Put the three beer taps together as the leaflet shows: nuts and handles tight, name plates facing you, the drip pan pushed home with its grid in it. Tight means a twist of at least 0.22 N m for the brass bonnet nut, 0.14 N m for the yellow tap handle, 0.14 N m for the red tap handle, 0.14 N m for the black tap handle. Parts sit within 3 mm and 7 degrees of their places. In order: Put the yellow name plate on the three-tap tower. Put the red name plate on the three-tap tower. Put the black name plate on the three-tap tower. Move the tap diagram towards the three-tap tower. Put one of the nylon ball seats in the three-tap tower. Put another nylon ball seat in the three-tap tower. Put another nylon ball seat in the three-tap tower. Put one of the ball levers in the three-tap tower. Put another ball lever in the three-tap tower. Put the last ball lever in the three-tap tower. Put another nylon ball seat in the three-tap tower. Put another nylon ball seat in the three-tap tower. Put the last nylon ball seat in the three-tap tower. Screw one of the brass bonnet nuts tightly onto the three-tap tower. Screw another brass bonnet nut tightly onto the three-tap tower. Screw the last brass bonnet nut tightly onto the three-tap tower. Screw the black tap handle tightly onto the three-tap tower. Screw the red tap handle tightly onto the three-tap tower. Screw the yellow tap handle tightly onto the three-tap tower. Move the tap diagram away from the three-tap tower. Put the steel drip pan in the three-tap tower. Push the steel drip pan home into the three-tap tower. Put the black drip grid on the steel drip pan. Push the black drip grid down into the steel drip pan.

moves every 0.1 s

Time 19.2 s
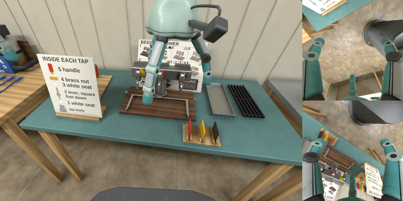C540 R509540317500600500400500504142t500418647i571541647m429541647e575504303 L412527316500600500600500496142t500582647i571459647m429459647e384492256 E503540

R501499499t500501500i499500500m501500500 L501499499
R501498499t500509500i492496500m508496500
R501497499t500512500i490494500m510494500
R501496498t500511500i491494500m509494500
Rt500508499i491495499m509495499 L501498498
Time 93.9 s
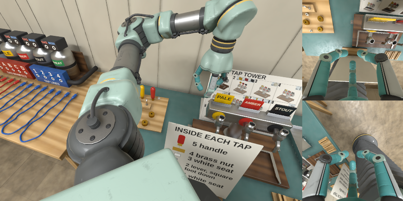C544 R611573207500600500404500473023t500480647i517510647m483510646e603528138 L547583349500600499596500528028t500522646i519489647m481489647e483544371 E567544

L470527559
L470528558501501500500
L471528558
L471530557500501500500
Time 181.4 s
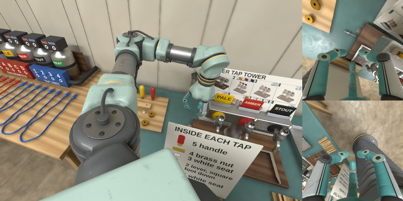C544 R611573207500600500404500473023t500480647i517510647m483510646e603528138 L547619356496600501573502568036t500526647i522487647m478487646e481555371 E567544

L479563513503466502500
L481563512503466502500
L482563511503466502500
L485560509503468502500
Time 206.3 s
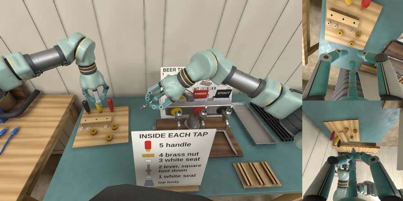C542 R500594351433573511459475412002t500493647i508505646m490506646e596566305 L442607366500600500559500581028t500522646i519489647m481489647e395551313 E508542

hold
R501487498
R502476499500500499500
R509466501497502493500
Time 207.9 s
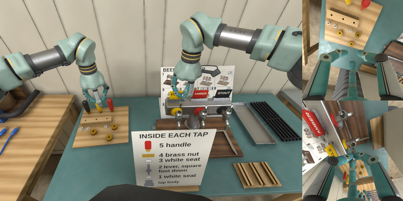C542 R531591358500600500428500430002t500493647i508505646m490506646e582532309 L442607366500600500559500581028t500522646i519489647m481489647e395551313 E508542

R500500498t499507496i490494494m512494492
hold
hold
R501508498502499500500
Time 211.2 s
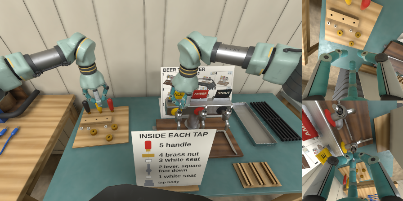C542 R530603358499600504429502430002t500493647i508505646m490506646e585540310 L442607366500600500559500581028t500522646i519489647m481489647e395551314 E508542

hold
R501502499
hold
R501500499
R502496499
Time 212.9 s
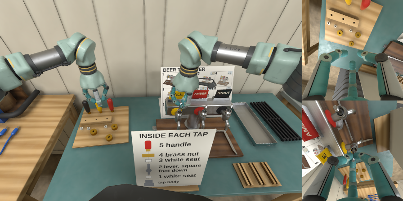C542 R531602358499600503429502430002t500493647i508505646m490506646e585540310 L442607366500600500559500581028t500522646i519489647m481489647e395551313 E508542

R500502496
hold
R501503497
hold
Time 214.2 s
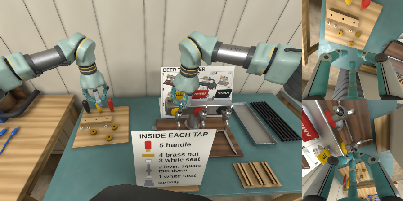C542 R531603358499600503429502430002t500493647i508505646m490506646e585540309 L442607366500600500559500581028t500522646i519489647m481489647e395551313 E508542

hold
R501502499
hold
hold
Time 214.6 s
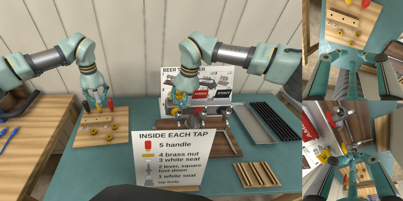C542 R531603358499600504429502430002t500493647i508505646m490506646e585540310 L442607366500600500559500581028t500522646i519489647m481489647e395551314 E508542

R500498498
R499495497
R498498497
R497502497t499507496i490494494m512495494
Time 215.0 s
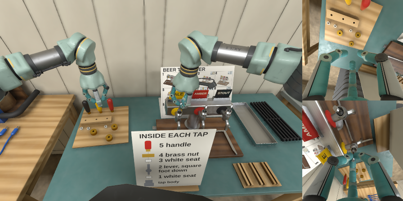C542 R531602358499600503429502430002t500493647i508505646m490506646e585539309 L442607366500600500559500581028t500522646i519489647m481489647e395551313 E508542

R498503497
hold
hold
hold
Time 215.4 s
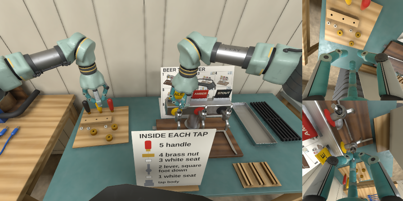C542 R530603357499600504429502430002t500494646i508505646m490506646e585540310 L442607366500600500559500581028t500522646i519489647m481489647e395551314 E508542

hold
R502498498
R503495498
R503498497
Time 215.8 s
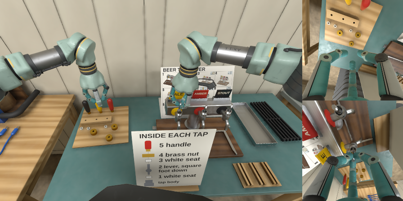C542 R530602357499600503429502430002t500493646i508505646m490506646e585540310 L442607366500600500559500581028t500522646i519489647m481489647e395551313 E508542

R503502498
hold
R502503498
hold
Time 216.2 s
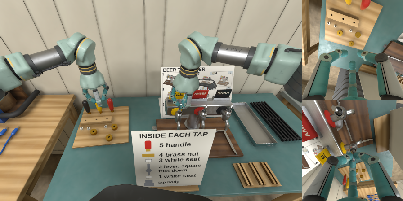C542 R531603357499600504429502430002t500493646i508505646m491506646e586540310 L442607366500600500559500581028t500522646i519489647m481489647e395551314 E508542

hold
hold
R501498500t499507497i489495494
R500495501
R500498501
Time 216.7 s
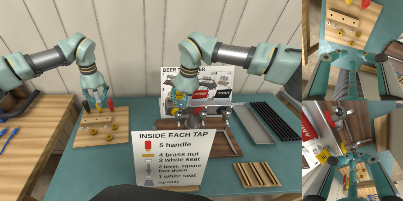C542 R531602357499600503429502430002t500493647i508505646m491506646e585540310 L442607366500600500559500581028t500522646i519489647m481489647e395551314 E508542

R499502501
R500503500
hold
hold
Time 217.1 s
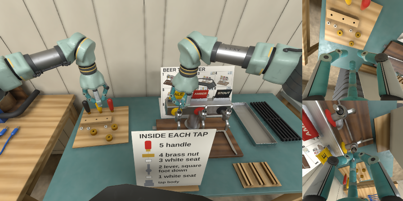C542 R531603358499600503429502430002t500494647i508505646m491506646e585540310 L442607366500600500559500581028t500522646i519489647m481489647e395551314 E508542

hold
hold
R500495499
R500488499
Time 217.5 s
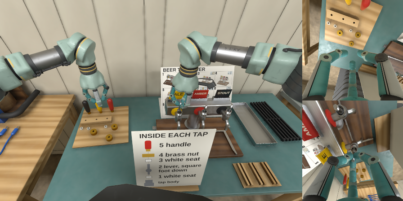C542 R531603358499600503429502430002t500494647i508505646m491506646e585540310 L442607366500600500559500581028t500522646i519489647m481489647e395551314 E508542

R500481499
R501477498
R501482498
hold
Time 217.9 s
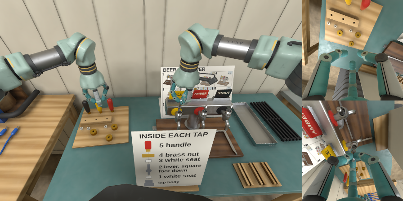C542 R530597358499600503429502430002t500494647i508505646m490506646e584536309 L442607366500600500559500581028t500522646i519489647m481489647e395551313 E508542

hold
hold
hold
hold
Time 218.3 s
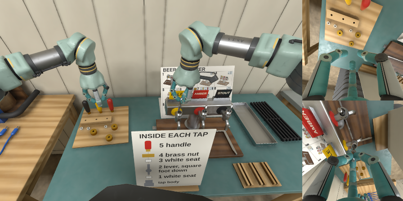C542 R530596358499600503429502430002t500494647i508505646m490506646e584535309 L442607366500600500559500581028t500522646i519489647m481489647e395551313 E508542

hold
R502499498
R502499498
R502499498
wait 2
R502502497500500498500
R502506496501500497500t499506497i489495494m511493494
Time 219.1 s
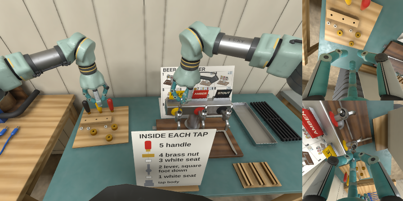C542 R531596358500600503429502430002t500494647i508505646m490506646e584536309 L442607366500600500559500581028t500522646i519489647m481489647e395551313 E508542

R502508496
R501508497
R501506498
hold
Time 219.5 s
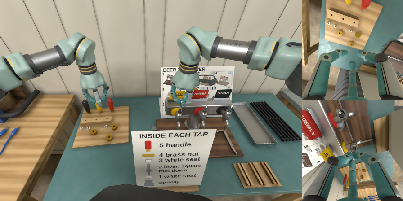C542 R531599357502600504429504430002t500493647i508505646m490506646e584537309 L442607366500600500559500581028t500522646i519489647m481489647e395551313 E508542

hold
hold
hold
R501502498
R501506499
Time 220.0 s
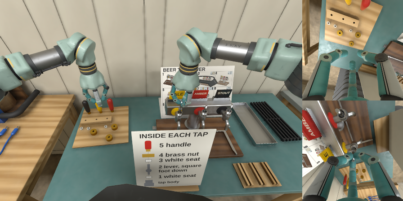C542 R531600357502600504429504430002t500493647i508505646m490506646e584537309 L442607366500600500559500581028t500522646i519489647m481489647e395551313 E508542

R501509499
R501510499
hold
hold
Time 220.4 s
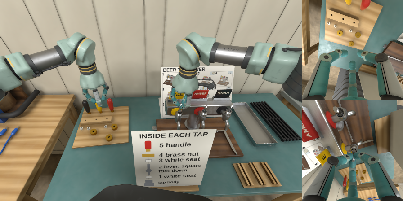C542 R531603357502600504429504430002t500493647i508505646m490506646e584539310 L442607366500600500559500581028t500522646i519489647m481489647e395551313 E508542

hold
hold
R501504498
R501508498
R501508498t499507497m512494493
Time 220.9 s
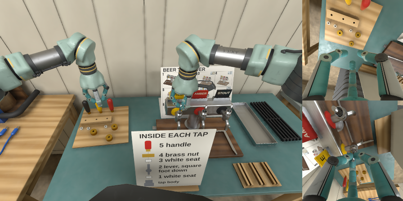C542 R531605357502600504429504430002t500493647i508505646m490506646e585540310 L442607366500600500559500581028t500522646i519489647m481489647e395551313 E508542

hold
hold
hold
hold
R501502499
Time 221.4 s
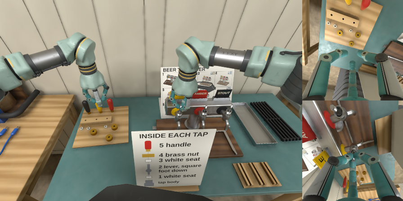C542 R531606357502600504429504430002t500493647i508505646m490506646e585541310 L442607366500600500559500581028t500522646i519489647m481489647e395551313 E508542

R501504499
R501505499
hold
Rt499507496m512494493
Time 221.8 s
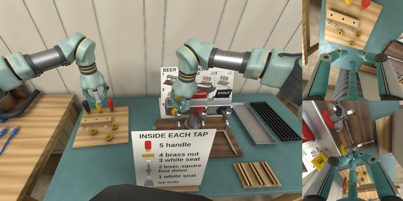C542 R531607357502600504429504430002t500493647i508505646m490506646e585542310 L442607366500600500559500581028t500522646i519489647m481489647e395551313 E508542

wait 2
Rt499503498i494497497m506497497
Rt500500501i499500500m500499500
Rt500499500i501501500m499501500
Rt500497500i503502500m498501500
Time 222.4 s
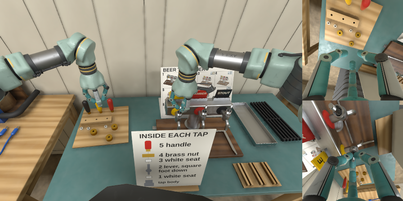C542 R531607357502600504429504430005t500492648i509506647m489506647e585542310 L442607366500600500559500581028t500522646i519489647m481489647e395551313 E508542

Rt500496499i503502499m497502499
Rt500489500i507504500m493504500
Rt500492500i505503500
Ri503501501m497501501
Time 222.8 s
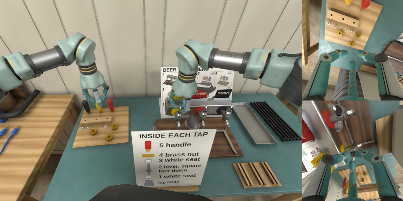C542 R531608357502600504429504430020t500483647i515509646m483510646e585542310 L442607366500600500559500581028t500522646i519489647m481489647e395551313 E508542

Rm501499500
hold
R501492498t500492500i507504500m494504500
R501480498
R505467494m494504500
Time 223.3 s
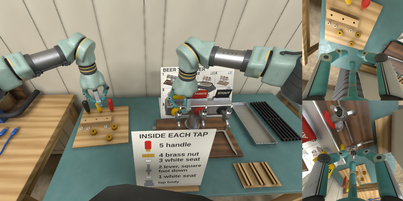C542 R531605357502600504429504430032t500476647i520512647m479512647e585541310 L442607366500600500559500581028t500522646i519489647m481489647e395551313 E508542

R512458487
R523456476
R533458466499500501500
R541463458
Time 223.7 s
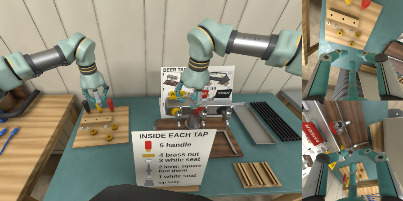C542 R538592350502600504429504430035t500475647i522513647m478513646e592532305 L442607366500600500559500581028t500522646i519489647m481489647e395551313 E508542

R546468454498500501500
R547472451
R548475450498500501500
R548477449498500500500
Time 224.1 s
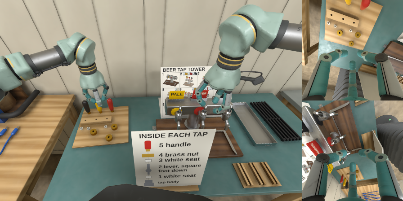C542 R553583336501600503429503430035t500475647i522513647m478513646e607527294 L442607366500600500559500581028t500522646i519489647m481489647e395551313 E508542

R549479449
R549481449498500500500
R549482449
R545485453498500501500
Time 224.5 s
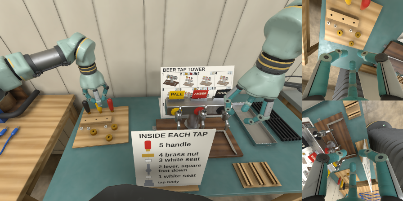C542 R568577320500600502429501430035t500475647i522513647m478513646e622525279 L442607366500600500559500581028t500522646i519489647m481489647e395551314 E508542

R538487460
R527491471
R515494483
hold
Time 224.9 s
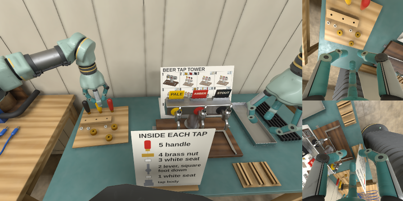C542 R577575312500600501429500430035t500475647i522513647m478513646e630525267 L442607366500600500559500581028t500522646i519489647m481489647e394551314 E508542

hold
hold
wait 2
R500499498
hold
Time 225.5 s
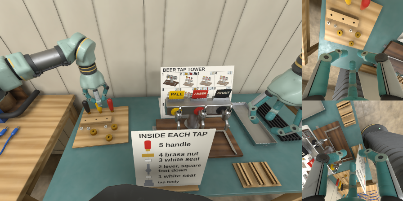C542 R577574311500600500429500430035t500475647i522513647m478513646e631525267 L442607366500600500559500581028t500522646i519489647m481489647e395551314 E508542

L498499498 B500500499
L496499498500499500500 B500500497
L495499497 B500500496
L493499496 B500500494
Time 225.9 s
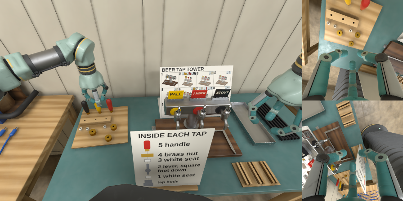C542 R577575311500600500429500430035t500475647i522513647m478513646e631525267 L441607366500600500558500581028t500522646i519489647m481489647e394551313 E508542

L491498495500498500500 B500500493
L489498494 B500500491
L487498493500497500500 B500500490
L486499493500497500500 B500500488
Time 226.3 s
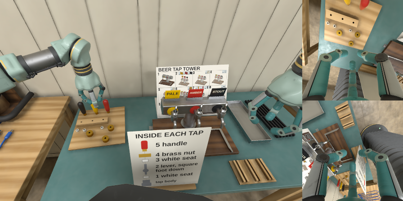C542 R577575311500600500429500430035t500475647i522513647m478513646e631525267 L438607364500600500556500583028t500522646i519489647m481489647e391551311 E508542

L484499492500496500500 B500500487
L483499491500496500500 B500500486
L481499490500496500500 B500500485
L479499489500496500500 B500500483
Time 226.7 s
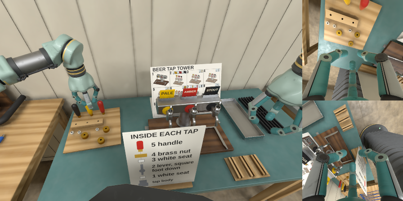C542 R577575311500600500429500430035t500475647i522513647m478513646e631525267 L432607362500600500553500585028t500522646i519489647m481489647e387551308 E508542

L478499488500496500500 B500500482
L477498487500495500500 B500500481
L476498486500495500500 B500500480
L475498485500495500500 B500500479
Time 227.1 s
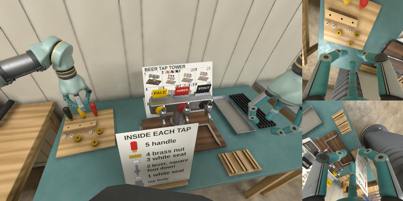C542 R577575311500600500429500430035t500475647i522513647m478513646e631525268 L425607358500600500548500588028t500522646i519489647m481489647e382551302 E508542

L474499484500495500500 B500500478
L473499483500494500500 B500500478
L473499482500494500500 B500500477
L472499481500494501500 B500500476
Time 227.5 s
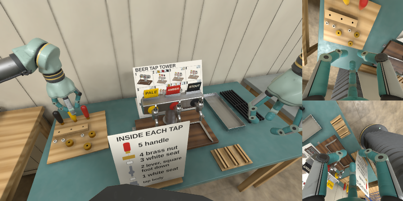C542 R577575312500600500429500430035t500475647i522513647m478513646e631525268 L417607353501600500543500590028t500522646i519489647m481489647e376552295 E508542

L472499480500494501500 B500500475
L471498479500493500500 B500500475
L471498479500493500500 B500500475
L471498478500493500500 B500500474
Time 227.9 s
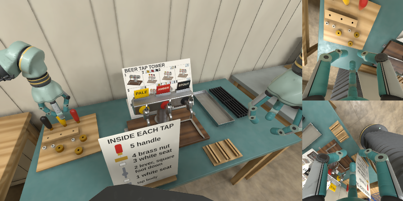C542 R577575312500600500429500430035t500475647i522513647m478513646e631525268 L407607347500600500536500593028t500522646i519489647m481489647e370552287 E508542

L471499477500493500500 B500500474
L472499476500493500500 B500500474
L472499475500493500500 B500500474
L473498475500494500500 B500500473
